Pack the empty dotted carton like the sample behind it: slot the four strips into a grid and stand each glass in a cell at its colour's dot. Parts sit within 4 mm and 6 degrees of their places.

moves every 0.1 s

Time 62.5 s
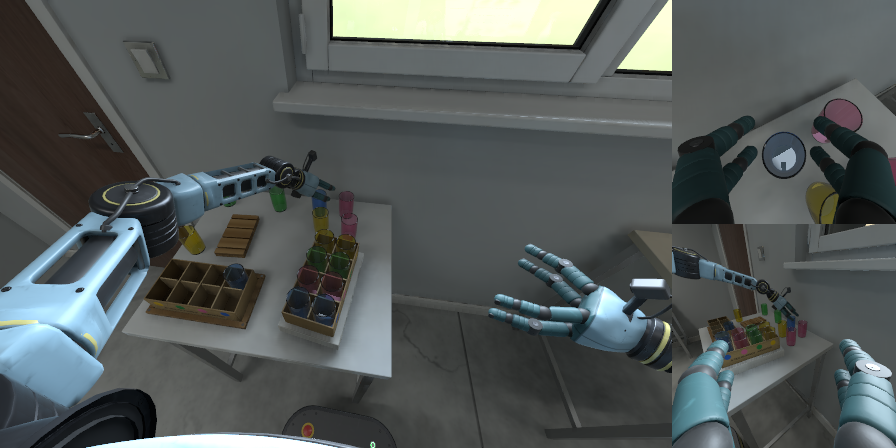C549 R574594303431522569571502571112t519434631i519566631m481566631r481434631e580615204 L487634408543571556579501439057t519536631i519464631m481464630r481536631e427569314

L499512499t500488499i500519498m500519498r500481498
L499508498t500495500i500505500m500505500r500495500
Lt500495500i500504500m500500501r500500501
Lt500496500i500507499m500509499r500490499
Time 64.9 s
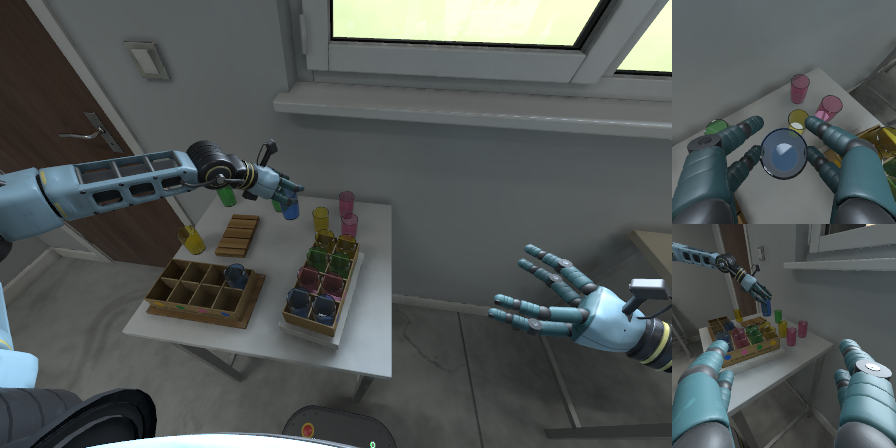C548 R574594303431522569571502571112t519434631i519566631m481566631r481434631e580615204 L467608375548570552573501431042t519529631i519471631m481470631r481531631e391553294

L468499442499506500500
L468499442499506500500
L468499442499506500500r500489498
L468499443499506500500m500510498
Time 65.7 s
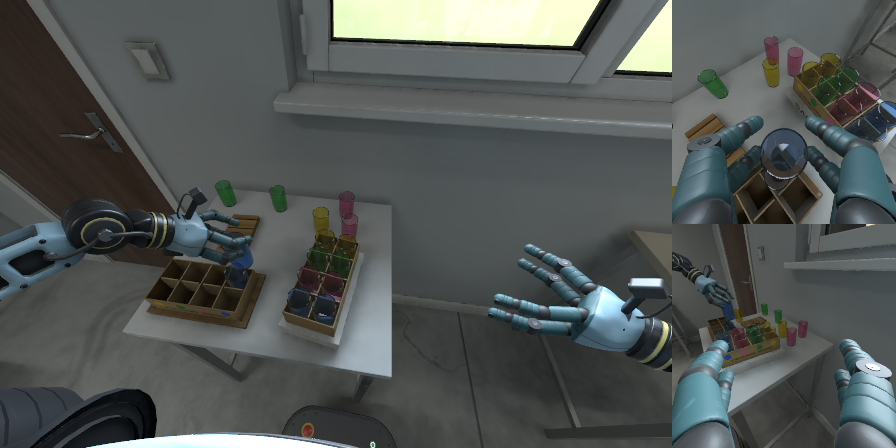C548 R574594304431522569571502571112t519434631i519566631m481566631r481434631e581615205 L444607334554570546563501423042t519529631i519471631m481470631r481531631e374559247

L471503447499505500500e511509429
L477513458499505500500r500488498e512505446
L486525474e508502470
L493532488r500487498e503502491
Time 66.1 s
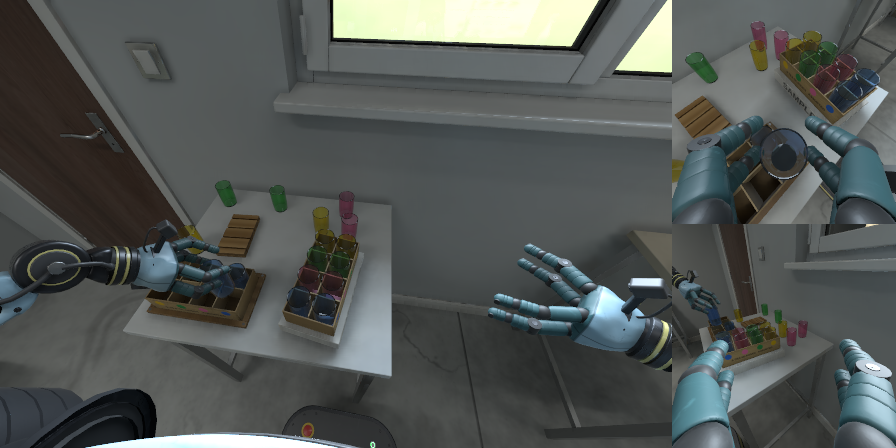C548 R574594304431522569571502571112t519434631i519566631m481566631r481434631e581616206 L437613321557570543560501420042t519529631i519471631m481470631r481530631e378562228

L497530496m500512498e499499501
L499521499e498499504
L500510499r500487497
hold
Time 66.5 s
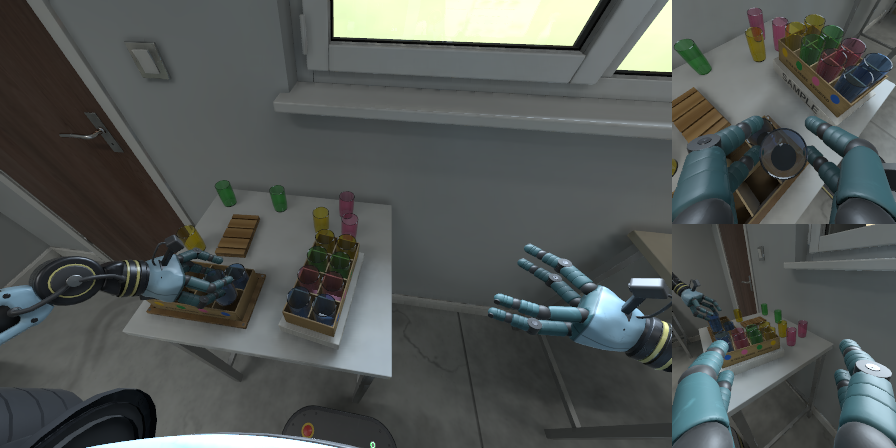C548 R574594304431522569571502571112t519434631i519566631m481566631r481434631e581616205 L436620320557571542559501420042t519529631i519471631m481469631r481530631e377562228

Lm500513498
hold
Lr500487497
Lm500514497
hold
hold
Lm500515497
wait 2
L500502500501500501500
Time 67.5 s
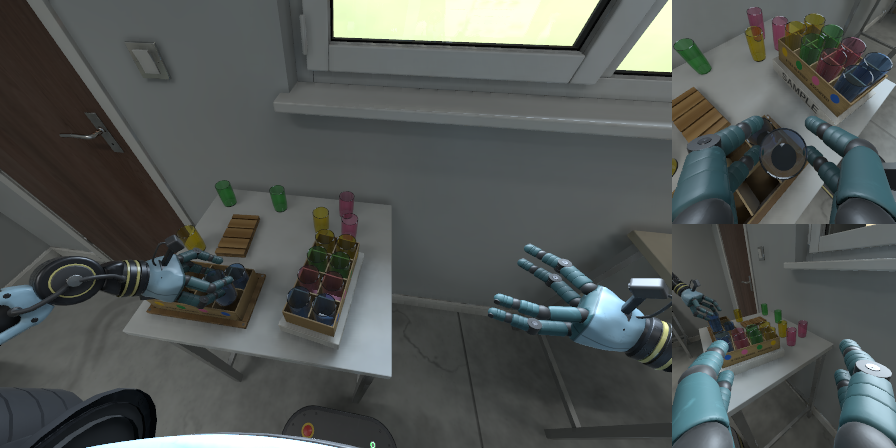C548 R574594304431522569571502571112t519434631i519566631m481566631r481434631e581616205 L436620320556571542559501420042t519529631i519471631m481469631r481530631e377562228

L499505500m500516496
L499511500
L499517500
L500522499r500486497
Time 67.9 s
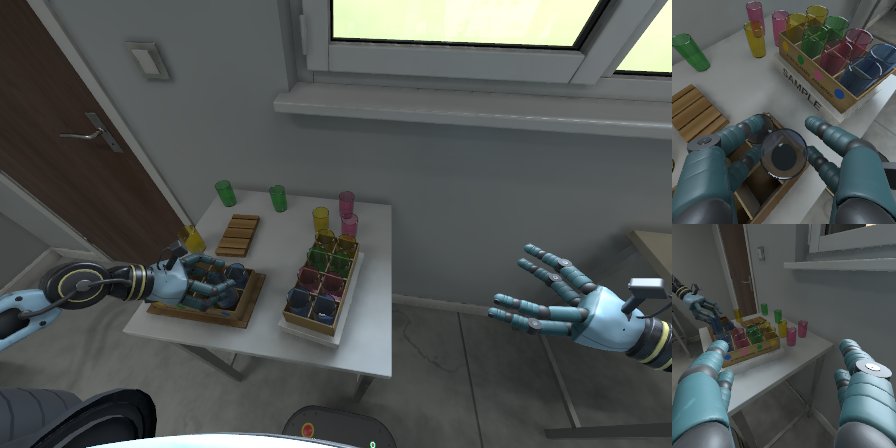C548 R574594304431522569571502571112t519434631i519566631m481566631r481434631e581616205 L436624320556571543559502419042t519529631i519471631m481470631r481530631e377562229

L500525499
L500525499m500516496
L500524499e496495516
L500519499e496493515
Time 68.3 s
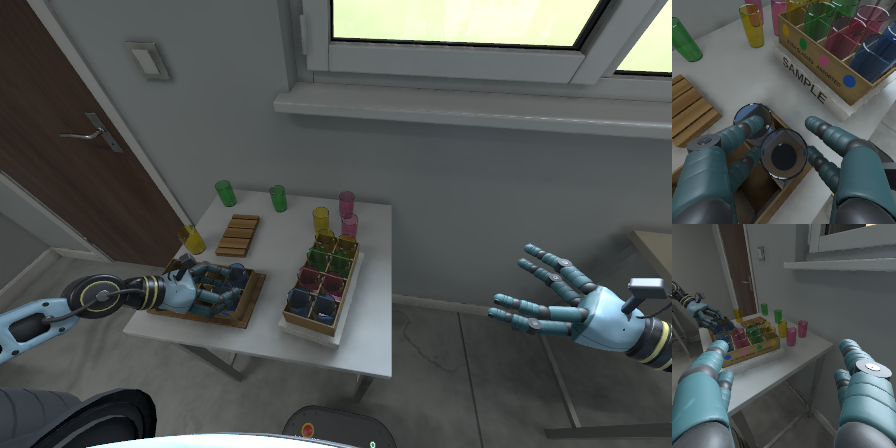C548 R574594304431522569571502571112t519434631i519566631m481566631r481434631e581616205 L436634320556571543559502419042t519529631i519471631m481470631r481530631e376561234

L500513499e497493513
L500506499
Lr500485496
L500500500m500517496
hold
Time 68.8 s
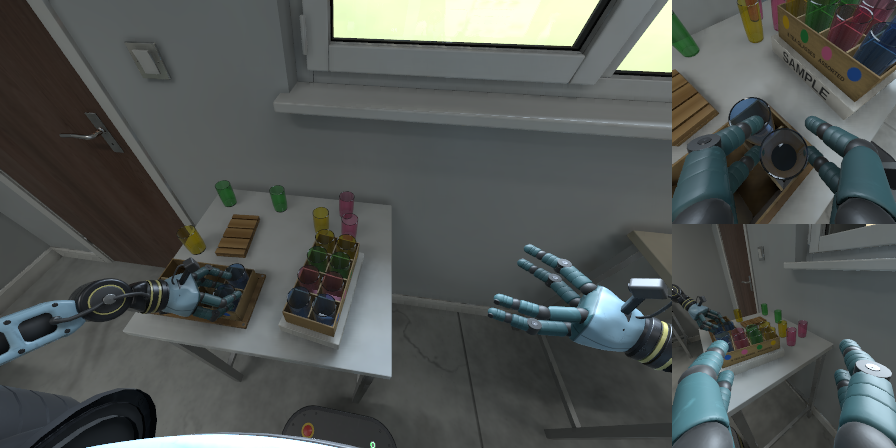C548 R574594304431522569571502571112t519434631i519566631m481566631r481434631e580616205 L436636320556571543559502420042t519529631i519471631m481470631r481530631e375560237

hold
Lt500506500i500494500m500511497r500490498
Lt500510500i500490501m500506499r500496499
Li500491500m500504499r500497499
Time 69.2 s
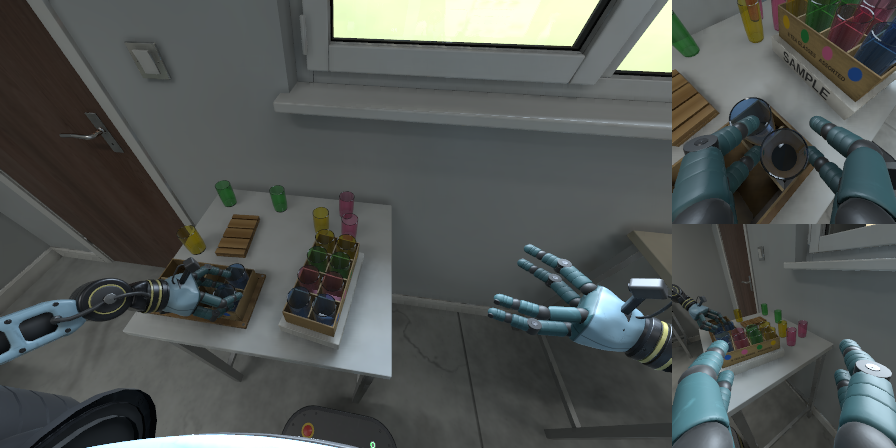C548 R574594304431522569571502571112t519434631i519566631m481566631r481434631e581616205 L436636320556571543559502420055t519536631i519465631m481470631r481531631e375560237

Lm500502499r500498499
Lm500500499r500499499
Lm500499500r500500499
Lm500498500r500502500
Lm500497500r500503500
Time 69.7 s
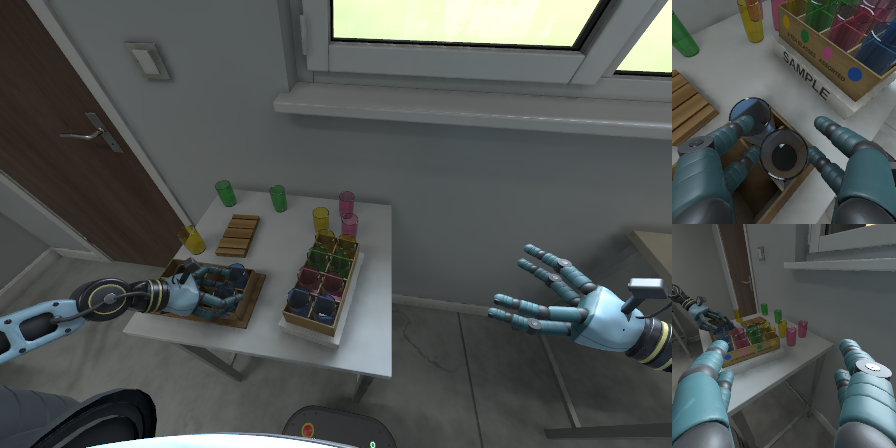C548 R574594304431522569571502571112t519434631i519566631m481566631r481434631e581616205 L436636320556571543559502419061t519539631i519461631m481468631r481532630e375560237

Lm500495500r500504501
Lm500494500r500505501
hold
Lr500503500
Lr500502500
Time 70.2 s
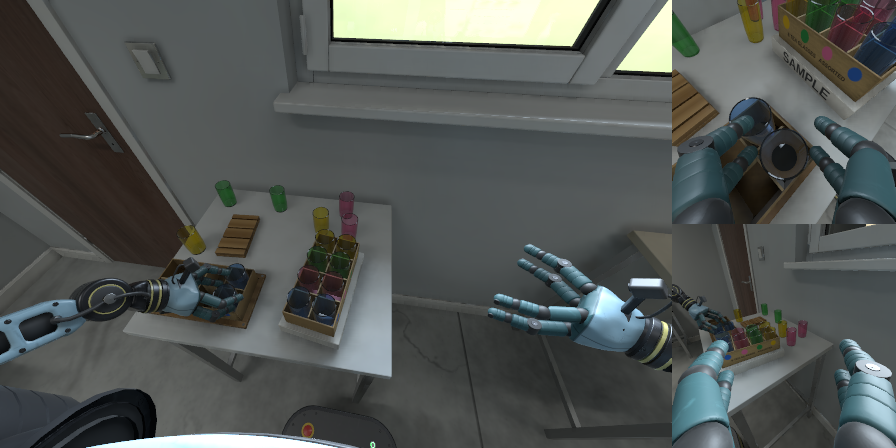C548 R574594304431522569571502571112t519434631i519566631m481566631r481434631e581616205 L436636320556571543559502420062t519539631i519461631m481462631r481538631e375560237

hold
hold
L501488499
L502476502
L509470514500499500500
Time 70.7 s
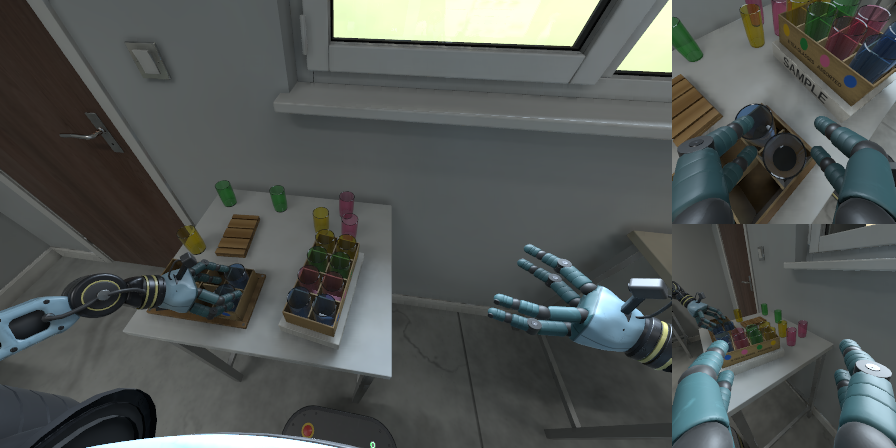C548 R574594304431522569571502571112t519434631i519566631m481566631r481434631e581616205 L436631321556571543559502420062t519539631i519461631m481462631r481539631e375559236

L518472528500498500500
L527481542500497500500
L531491550500496500500
L533497554501495499500
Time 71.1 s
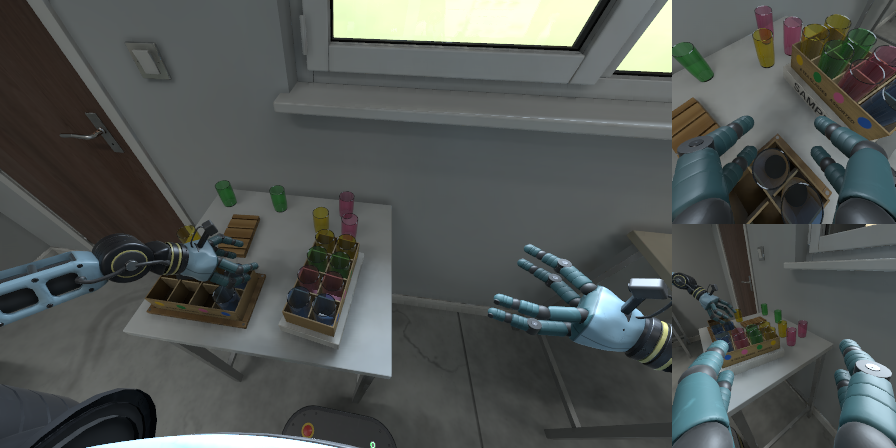C548 R574594304431522569571502571112t519434631i519566631m481566631r481434631e580616205 L445625336554571544562501422062t519539631i519461631m481462631r481539631e374558251

L534499554501495499500
L534499553501495500500
L535499551501495500500
L537499550501495500500e527496561
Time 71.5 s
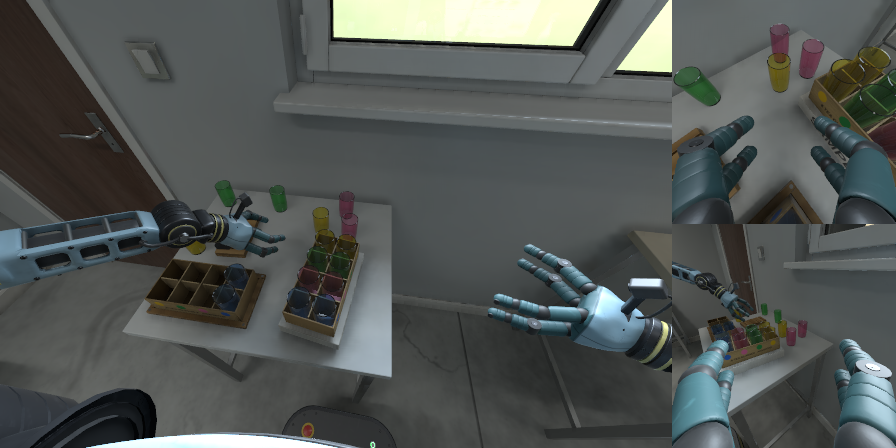C548 R574594304431522569571502571112t519434631i519566631m481566631r481434631e580616205 L458625356552571548567501426062t519539631i519461631m481462631r481539631e379558275

L539500550501495500500e533496558
L540499549501495500500
L541499547501495500500
L543499545501495500500
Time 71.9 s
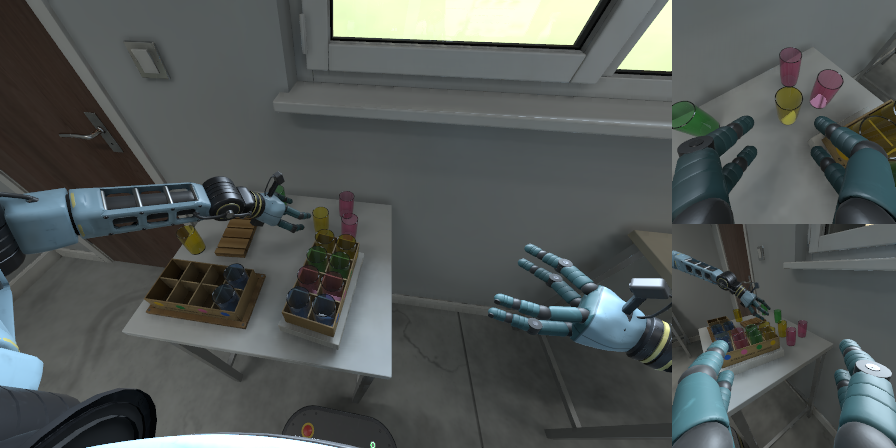C548 R574594303431522569571502571112t519434631i519566631m481566631r481434631e580615204 L473625373549571550571501430062t519539631i519461631m481462631r481539631e392557295

L545500544501496500500
L547500542501496500500
L548500541501495500500
L548500539500495500500
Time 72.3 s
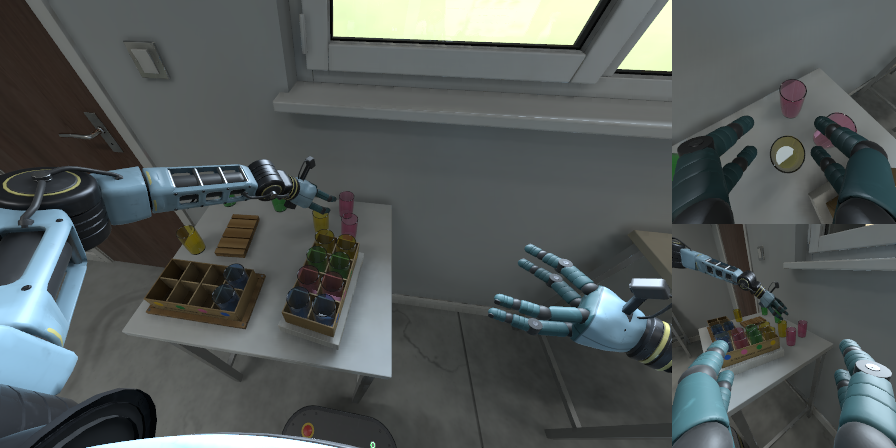C549 R574594303431522569571502571112t519434631i519566631m481566631r481434631e580615204 L490625389547571553574500433062t519539631i519461631m481462631r481539631e409560309

L548499539501495500500
L546500537501495500500
L542500535501496500500
L530505525501497500500
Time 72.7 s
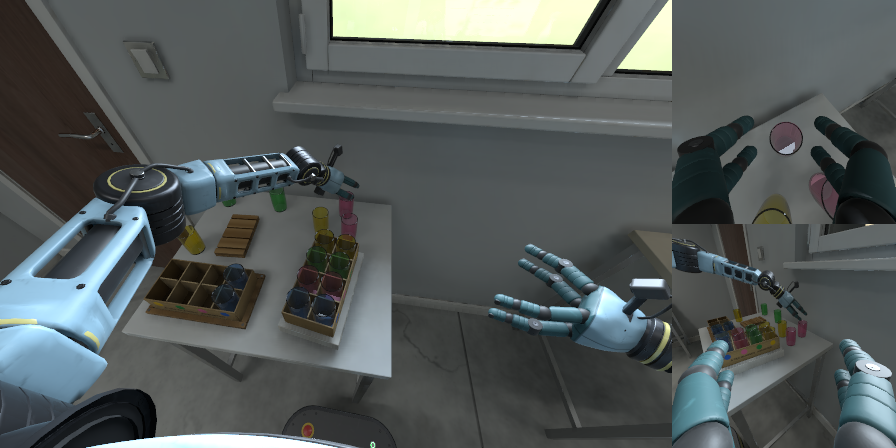C549 R574594303431522569571502571112t519434631i519566631m481566631r481434631e580615204 L506625402545571554578500437062t519539631i519461631m481462631r481539631e432564316

L517510514
L506509506
hold
L499501500501499500500
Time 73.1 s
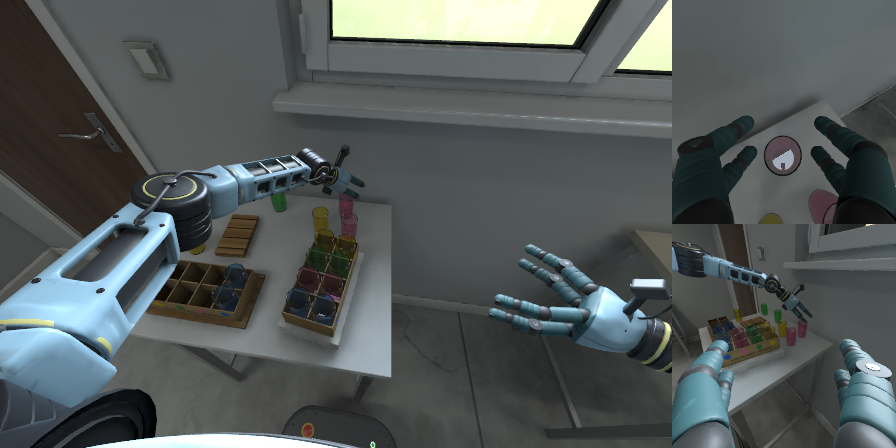C549 R574594303431522569571502571112t519434631i519566631m481566631r481434631e580615204 L510628405544571555578500438062t519539631i519461631m481462631r481539631e440567316

L499500499
hold
hold
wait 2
L498499498
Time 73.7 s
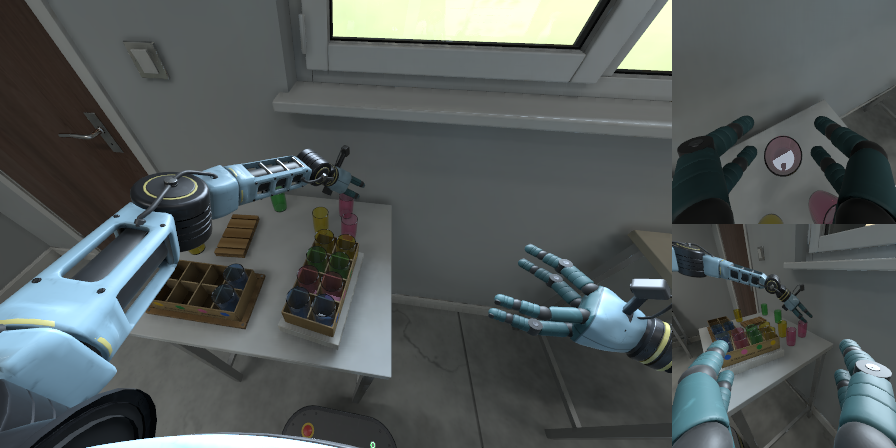C549 R574594303431522569571502571112t519434631i519566631m481566631r481434631e580615204 L510628405543571556579500438062t519539631i519461631m481462631r481539631e441567316

hold
L498499498
hold
hold
hold
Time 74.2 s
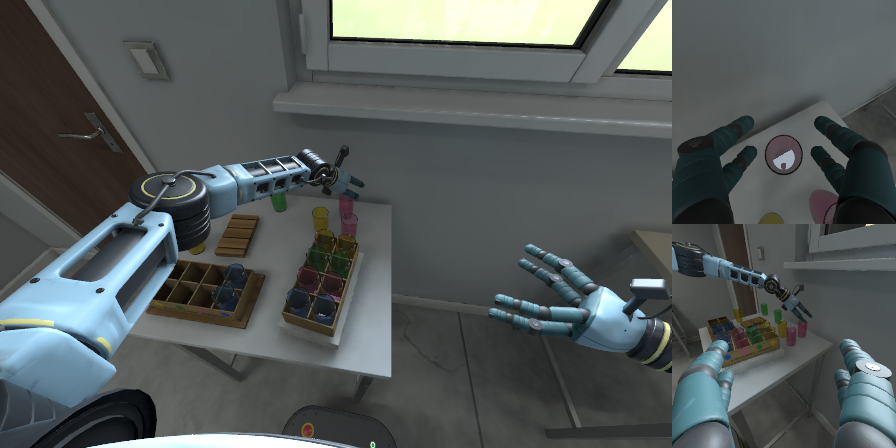C549 R574594303431522569571502571112t519434631i519566631m481566631r481434631e580615204 L509628405543571556579500438062t519539631i519461631m481462631r481539631e440567316

L499506500
L500512500
L500516500
L499516500500500500500t500494500i500506500m500506500r500494500
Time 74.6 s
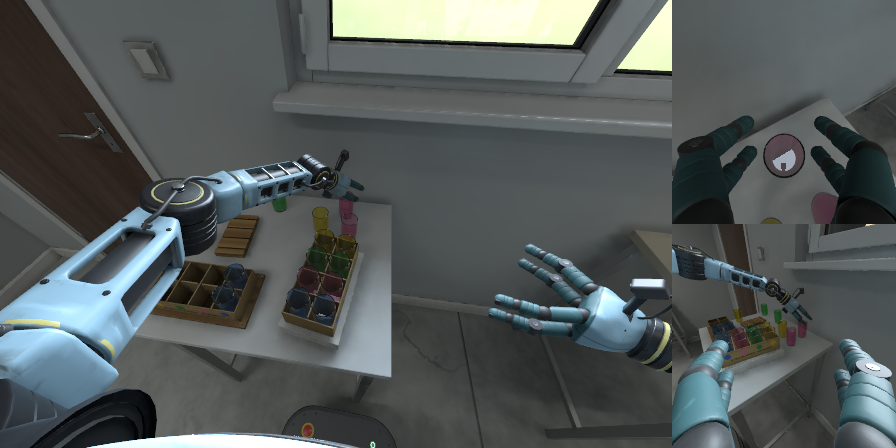C549 R574594303431522569571502571112t519434631i519566631m481566631r481434631e580615204 L509633406543571556579500438061t519539631i519461631m481462631r481539631e442569316

L499515499t500497500i500504500m500504500r500496500
L499512499t500488498i500519497m500519497r500481497
L499508498t500495500i500505500m500505500r500495500
Lt500495500i500505500m500504500r500499500
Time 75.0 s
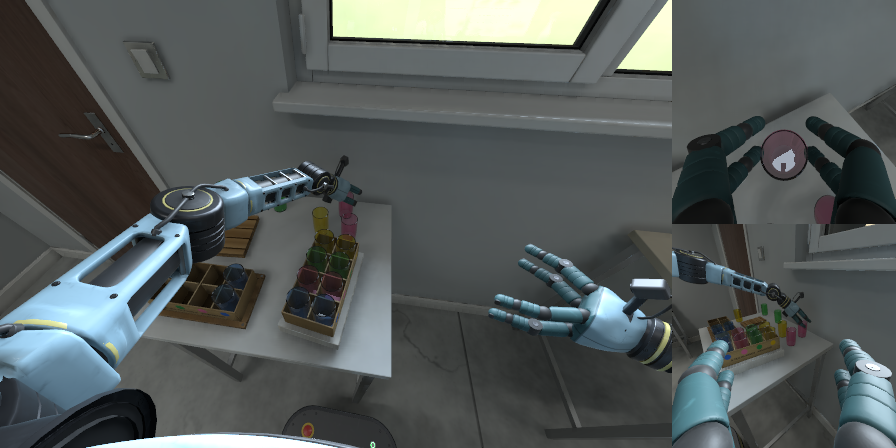C548 R574594303431522569571502571112t519434631i519566631m481566631r481434631e580615204 L509637406544571556579500438041t519530631i519473630m481469630r481532631e444573315

Lt500495499i500507499m500509499r500490498
Lt500485496i500523493m500525493r500474493
Lt500477492i500534485m500537485r500462485
L499497499t500486496i500522492m500531490r500469490
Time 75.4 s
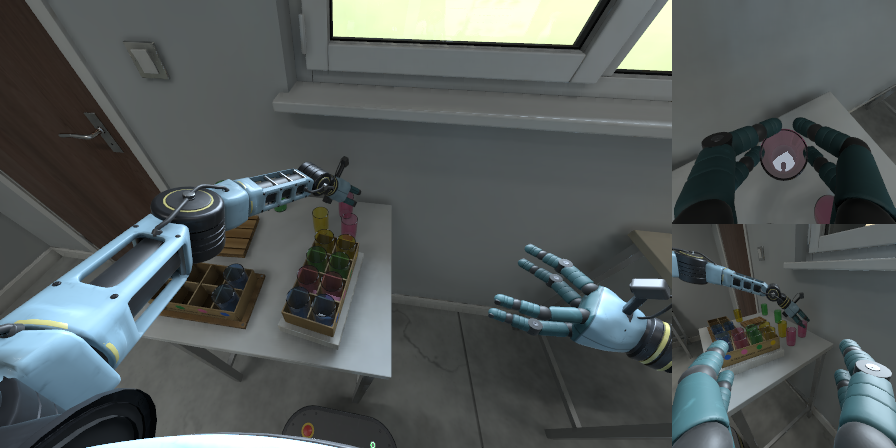C548 R574594303431522569571502571112t519434631i519566631m481566631r481434631e580615204 L509637406543571556579500438000t519512626i519496623m481471630r481530631e444573315

L499488499t500511504i500482506m500502501r500497501
L499475499m500503501
L499459498
L496448496m500505500r500495499
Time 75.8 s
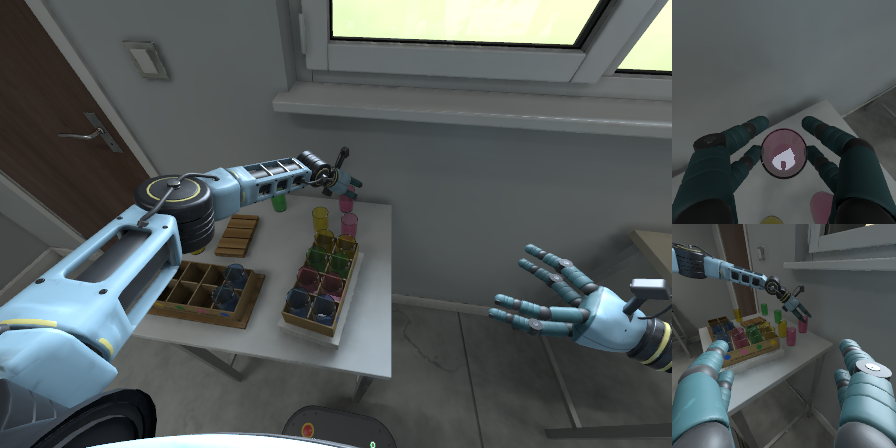C549 R574594303431522569571502571112t519434631i519566631m481566631r481434631e580615204 L509627405543571556579500438035t519526631i519475631m481469632r481531632e441568316

L489444490500501500500m500506499r500494499e471463503
L480447483499502500500r500493499e459465497
L467460473499503500500m500507499r500493499e448472493
L458473466499504500500m500508499r500492499e441481485
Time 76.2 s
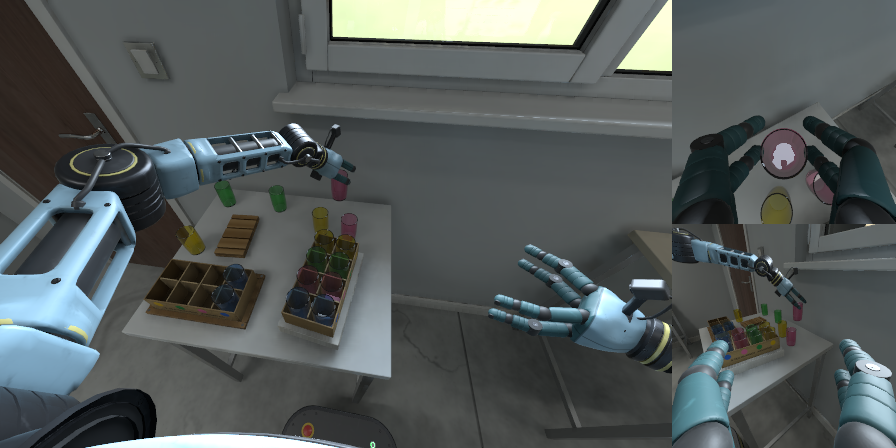C549 R574594303431522569571502571112t519434631i519566631m481566631r481434631e580616204 L501610399544571555577501437038t519527631i519473631m481469632r481531632e427556315

L452486462499505500500e439488479
L451494460499505500500t500502500i500498500m500507498r500493498e442493474
L451497460500505500500r500492498e444497469
L451499459499505500500e448499465
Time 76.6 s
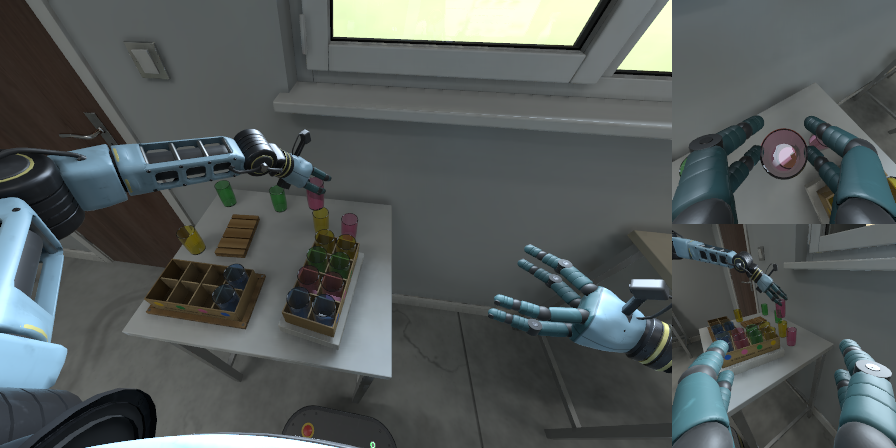C549 R574594303431522569571502571112t519434631i519566631m481566631r481434631e580616204 L484608385547570553574501433041t519529631i519471631m481469631r481531631e406552307

L451499459499505500500r500492498
L451500459499505500500m500508498r500492498
L451499460499505500500
L450499460499505500500r500492498
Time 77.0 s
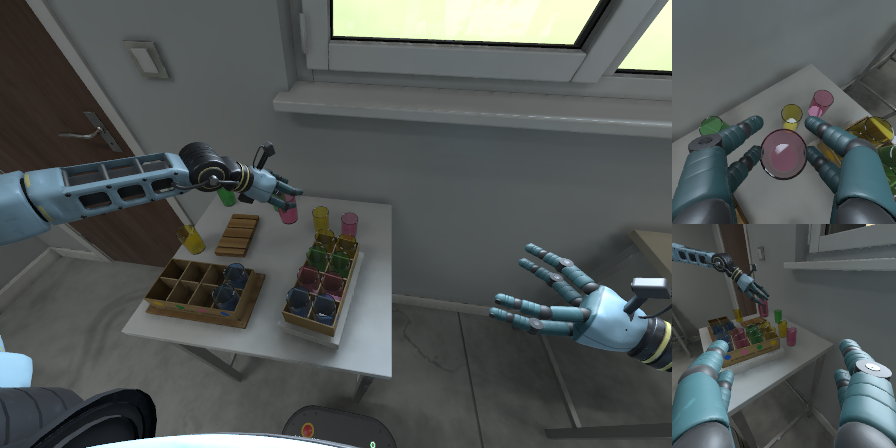C548 R574593303431522569571502571112t519434631i519566631m481566631r481434631e581615205 L466607371550571550570501428042t519529631i519471631m481469631r481530631e388553291

L450499460500505500500m500509499r500491498
L451499460500505500500
L451499460499505500500
L451499460499505500500
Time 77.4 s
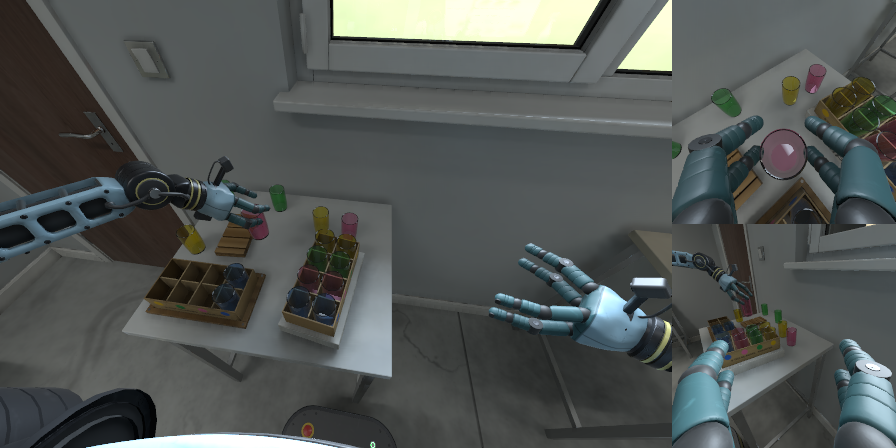C548 R574593303431522569571502571112t519434631i519566631m481566631r481434631e581615205 L449606357553570547566501425042t519529631i519471631m481469631r481530631e377556271

L451499460499505500500m500510499
L452500460500505500500m500510498r500490499
L454503462500505500500
L457509465500504500500e501509454
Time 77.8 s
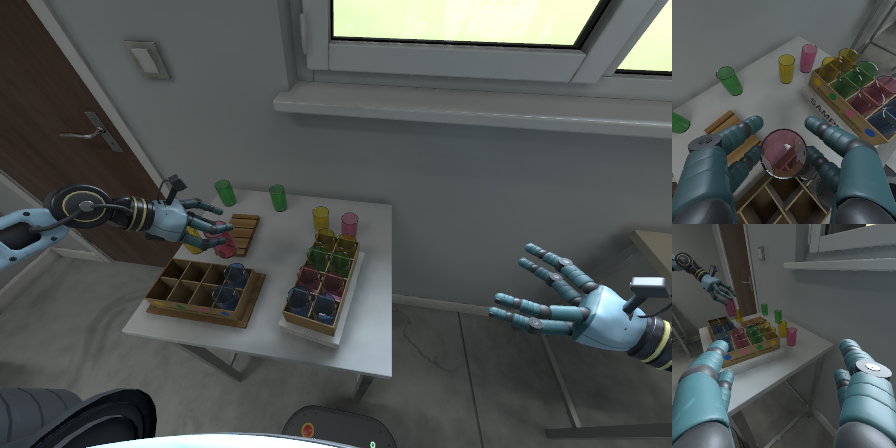C548 R574593304431522569571502571112t519434631i519566631m481566631r481434631e581616205 L433607345556570545562501421042t519529631i519471631m481470631r481530631e374558250

L467519473499503500500m500510498
L478528481499503500500m500511498r500489498
L488529490
L495524496
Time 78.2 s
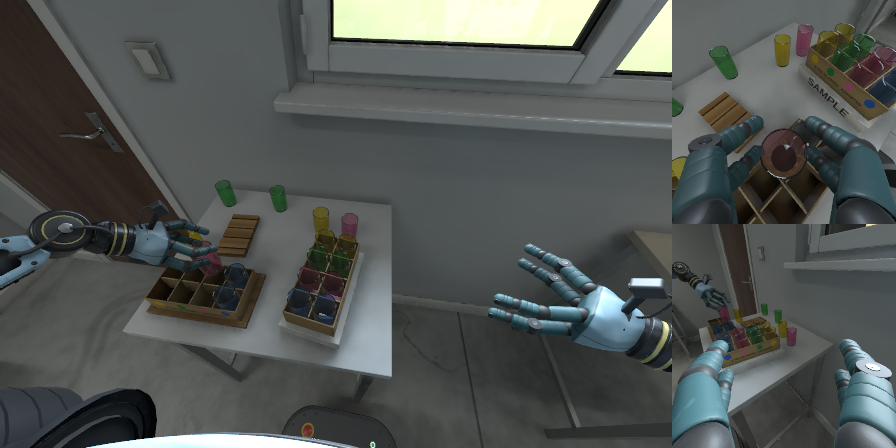C548 R574594304431522569571502571112t519434631i519566631m481566631r481434631e581616205 L424617337557570542559500419042t519529631i519471631m481470631r481531631e375561241

L498515499
Lr500488498
L500501498
hold
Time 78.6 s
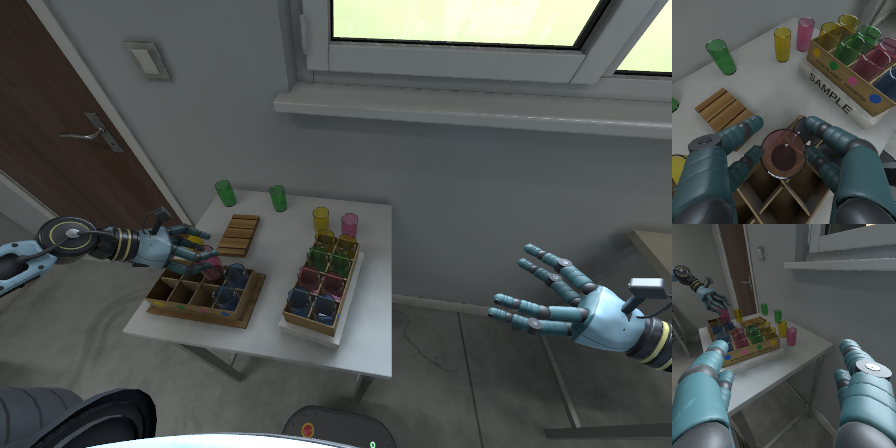C548 R574594304431522569571502571112t519434631i519566631m481566631r481434631e581616205 L423620337557571542559500419042t519529631i519471631m481470631r481530631e374561242

Lm500512498r500488497
hold
Lr500487497
L501499500m500512497
L502499500
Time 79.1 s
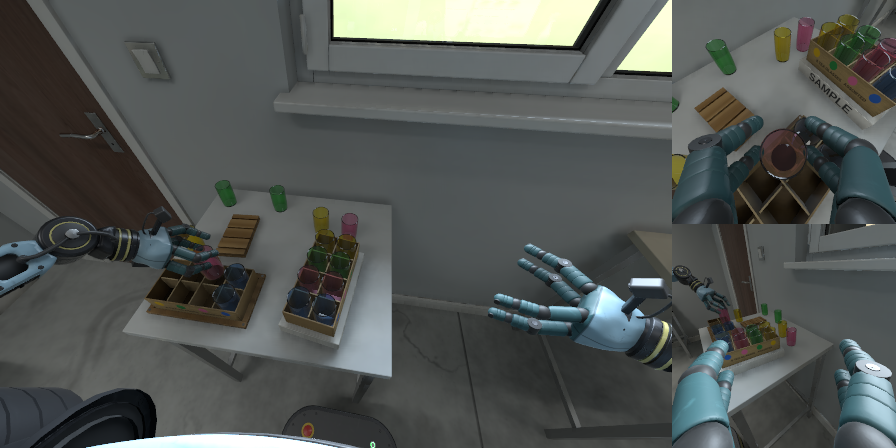C548 R574594304431522569571502571112t519434631i519566631m481566631r481434631e581616205 L423620337557571542559500419042t519529631i519471631m481470631r481530631e374561242

Lm500513497
hold
Lr500487497
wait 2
L500502498501500500500m500514497
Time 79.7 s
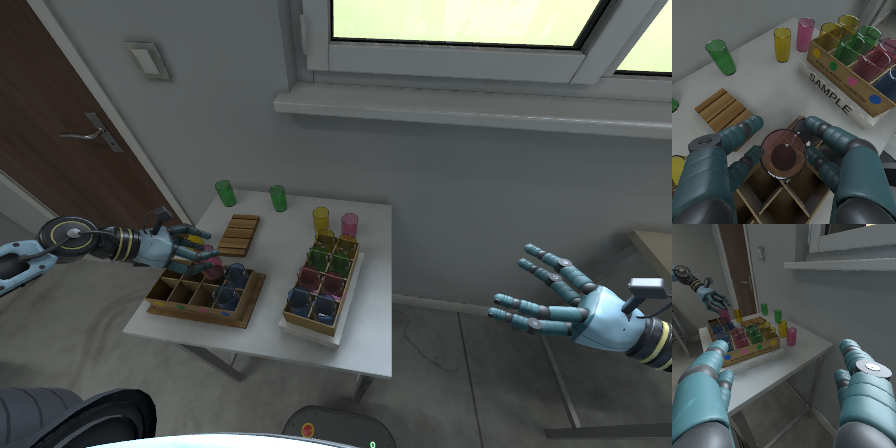C548 R574594304431522569571502571112t519434631i519566631m481566631r481434631e581616205 L424620337557571542559500419042t519529631i519471631m481470631r481530631e374561242

L500505497501500501500r500486497
L500511497
L500517498
L500522499
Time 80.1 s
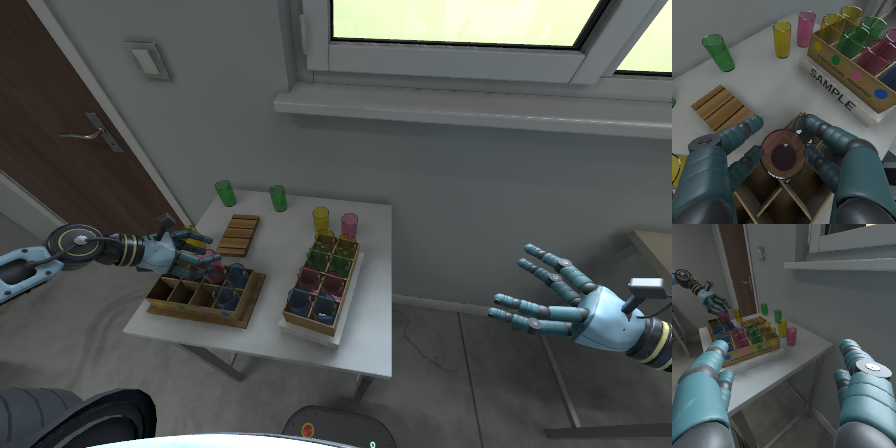C548 R574594304431522569571502571112t519434631i519566631m481566631r481434631e581616205 L424624336557571542559501419042t519529631i519471631m481470631r481530631e374561243

L500525499
L500525499m500515497
L500523499e500504509
L500518499
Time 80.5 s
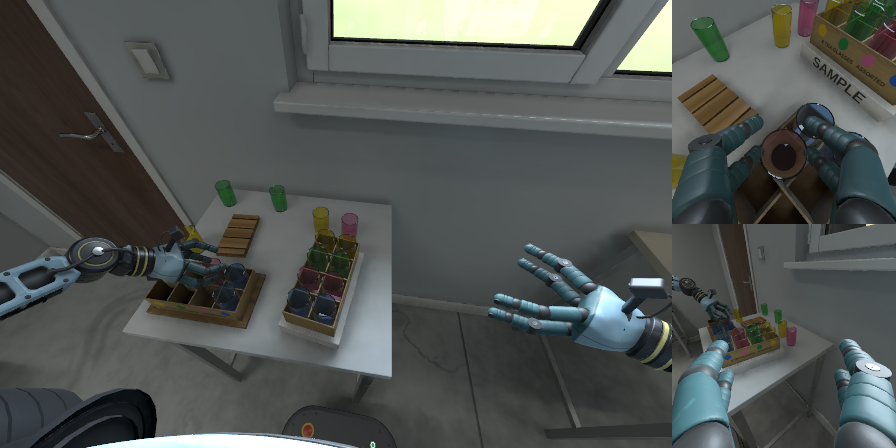C548 R574594304431522569571502571112t519434631i519566631m481566631r481434631e581615205 L424633336557571542559501419042t519529631i519471631m481470631r481530631e374561246

L500512499r500485497
L500507499r500485496
hold
Lm500516497
hold
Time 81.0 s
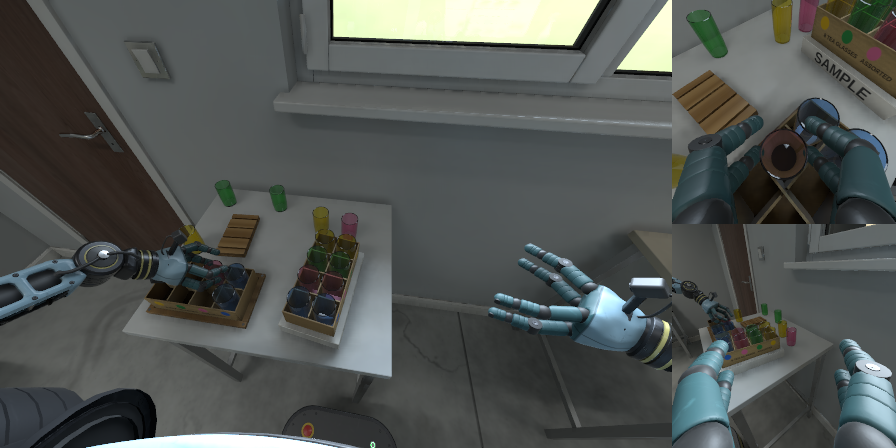C548 R574594304431522569571502571112t519434631i519566631m481566631r481434631e581616205 L423636337557571542559501419042t519529631i519471631m481470631r481530631e374561248

hold
Lt500510500i500490500m500506499r500495499
Lm500504499r500497499
Lm500502499r500498499
Lm500501499r500499499
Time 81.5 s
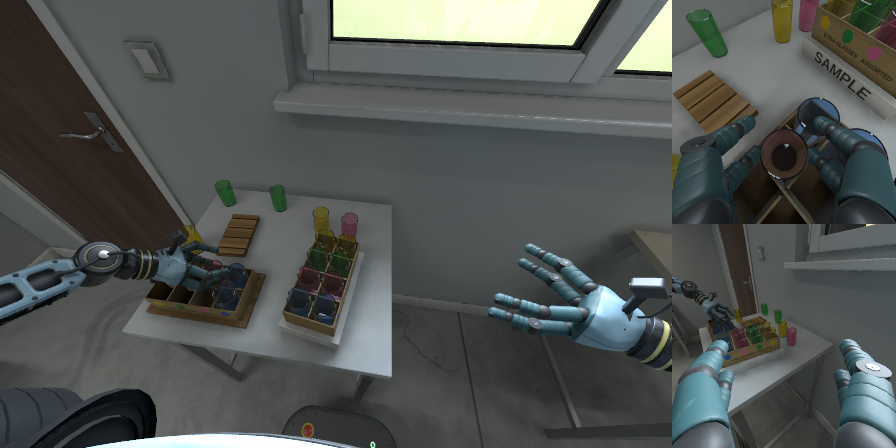C548 R574594304431522569571502571112t519434631i519566631m481566631r481434631e581616205 L424636336557571542559501419061t519539631i519462631m481469631r481532630e374561248

Lm500499499r500500499
Lm500498500r500502500
Lm500497500r500503500
L501499499m500496500r500504501
Lm500494501r500505501
Lr500505501
hold
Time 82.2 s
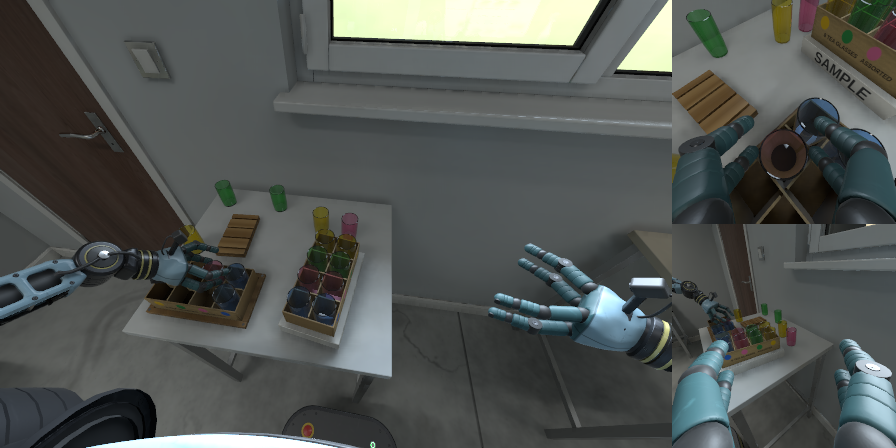C548 R574594304431522569571502571112t519434631i519566631m481566631r481434631e581616205 L424636336557571542559501419061t519539631i519461631m481464631r481536631e374561248

Lm500498500
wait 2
L501488500
L504476501
L515467506500502500500
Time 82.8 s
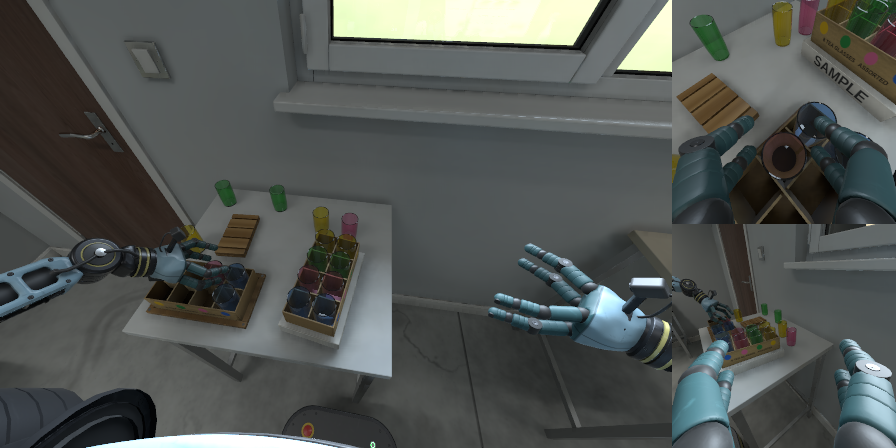C548 R574594304431522569571502571112t519434631i519566631m481566631r481434631e581616205 L424632337557571542559501419061t519539631i519461631m481461631r481539631e374561246

L529466513500505499500
L542474520500507499500
L551482525501508499500
L556488527501509499500
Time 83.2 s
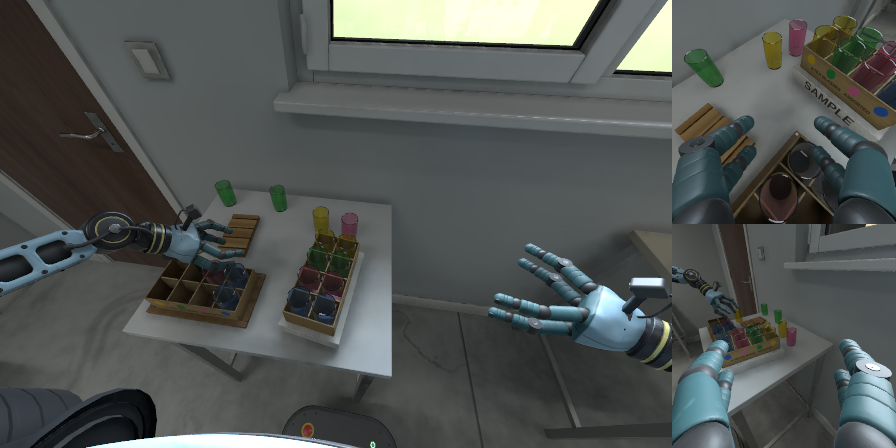C548 R574594304431522569571502571112t519434631i519566631m481566631r481434631e581616205 L437622343560570538553501415061t519539631i519461631m481461631r481539631e374559256

L557490526501510499500
L557490526500510499500
Re500499500 L557490526501509499500e523489557
L557490526501509499500e528487556
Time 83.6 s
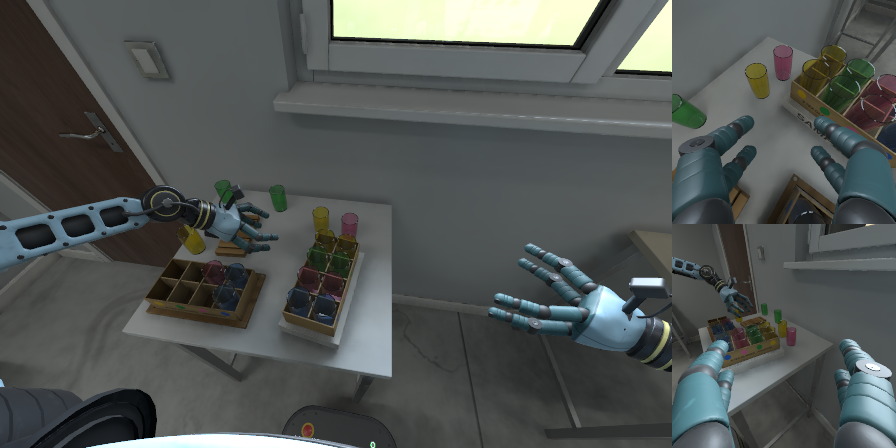C548 R574594304431522569571502571112t519434631i519566631m481566631r481434631e581616205 L458619353565570530542500409061t519539631i519461631m481461631r481539631e380556277

L556490526501509499500e532489553
L556490527501509499500
L556490527501509499500
L557490527501509499500
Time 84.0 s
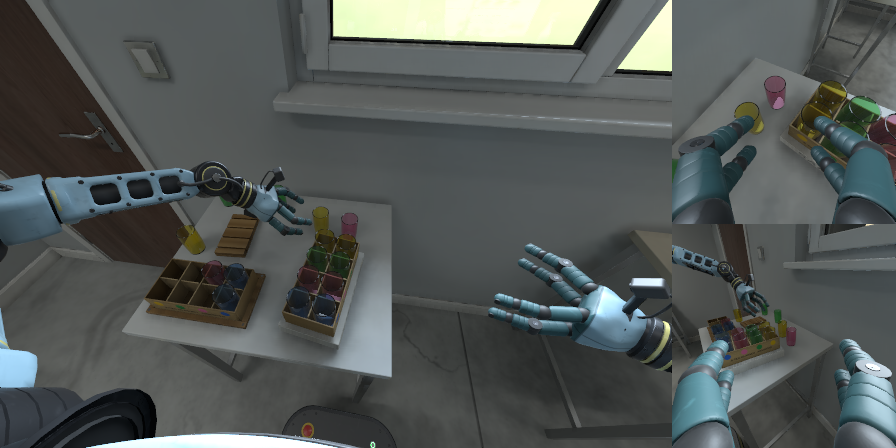C548 R574594303431522569571502571112t519434631i519566631m481566631r481434631e580615205 L478615363569569522531500405061t519539631i519461631m481461631r481539631e392553296

L557490526501509499500
L557491527501509499500
L555495526501509499500
L549505523501508499500
